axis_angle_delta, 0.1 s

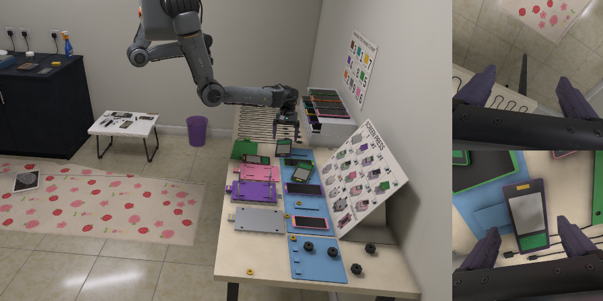R 507 -229 81, 4 -2 -100, -89 45 -5, 87. L 239 311 195, 0 0 -100, 0 100 0, 94. Base. Camera -149 -1483 828, 24 82 -52, 96 -26 3

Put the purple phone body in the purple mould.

right position: 0.3 1.0 -2.8; rotation: -0.29 -0.95 -0.10 4.9
left position: -0.1 0.0 0.0
base: 0.0 0.0 0.0
